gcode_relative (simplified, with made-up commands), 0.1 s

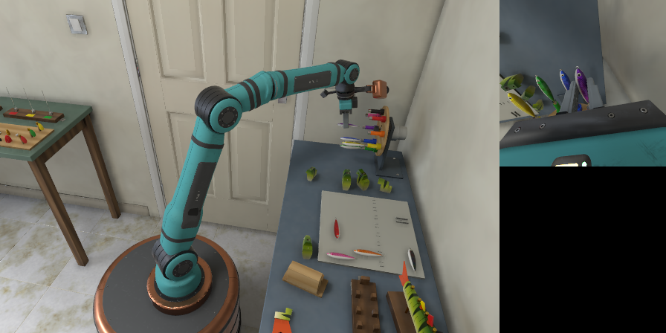R 633 563 148, 18 1 -98, -2 100 1, 18. Base. Camera 518 -733 875, -18 77 -61, 97 22 0

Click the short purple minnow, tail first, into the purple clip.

G91 G1 X2.1 Y0.3 Z-0.2 A0.0 B0.0 C0.0 S0.0
